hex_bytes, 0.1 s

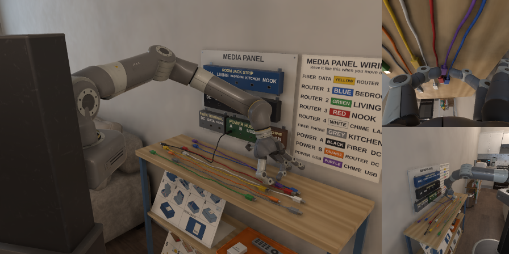R 305 562 983, 25 94 -25, 80 -5 60, 16, tips 0 -21 158, 30 123 159, 0 19 160, -30 125 157. Base. Camera 582, -1 33 95, 100 3 0

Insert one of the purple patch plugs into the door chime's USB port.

80D804827800800800E57800800800800800800800800800800800800800800800
